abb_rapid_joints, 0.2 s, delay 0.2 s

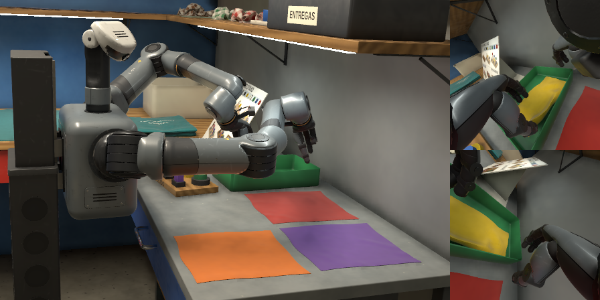R joints 84 35 -63 82 70 -53 0, 702 73 117, 34 -1 -94, 45 88 15, 55, tips 17 11 124, 27 82 125, 6 83 125, -13 40 67. L joints 116 63 -95 114 -106 94 -48, 525 119 116, 31 -6 -95, -54 -83 -12, 55, tips 17 -11 124, 27 -83 125, 6 -82 125, -13 -41 67. Torso joints 456. Base. Camera -149 -1466 549, 34 91 -24, 94 -34 5
T_ROB_R: MoveAbsJ [83.9,35.1,-63.1,82.4,70.0,-52.9,0.5], vmax, fine, tool0;
T_ROB_R: g_MoveTo 55.4;
T_ROB_R: Set_thumb [16.8,10.8,123.9];
T_ROB_R: Set_index [26.8,82.4,124.8];
T_ROB_R: Set_middle [5.6,82.9,124.6];
T_ROB_R: Set_ring [-13.1,40.3,66.9];
T_ROB_L: MoveAbsJ [116.3,63.2,-95.1,114.0,-105.7,94.3,-47.7], vmax, fine, tool0;
T_ROB_L: g_MoveTo 55.3;
T_ROB_L: Set_thumb [16.5,-10.9,123.7];
T_ROB_L: Set_index [26.8,-83.0,124.9];
T_ROB_L: Set_middle [5.6,-82.5,124.9];
T_ROB_L: Set_ring [-13.1,-40.7,67.1];
Set_torso [456.0];
Set_base [0.0,0.0,0.0];

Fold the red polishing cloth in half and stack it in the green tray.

T_ROB_R: MoveAbsJ [81.5,42.4,-62.2,90.3,65.4,-58.8,14.1], vmax, fine, tool0;
T_ROB_R: g_MoveTo 56.3;
T_ROB_R: Set_thumb [16.9,10.3,123.9];
T_ROB_R: Set_index [26.6,82.7,124.8];
T_ROB_R: Set_middle [5.6,82.7,124.6];
T_ROB_R: Set_ring [-13.3,40.0,66.8];
T_ROB_L: MoveAbsJ [115.5,65.4,-93.8,113.5,-105.6,87.8,-59.7], vmax, fine, tool0;
T_ROB_L: g_MoveTo 56.1;
T_ROB_L: Set_thumb [16.6,-11.2,123.6];
T_ROB_L: Set_index [26.8,-83.4,124.9];
T_ROB_L: Set_middle [5.6,-82.7,124.9];
T_ROB_L: Set_ring [-13.3,-40.6,66.4];
Set_base [-0.2,0.0,0.0];
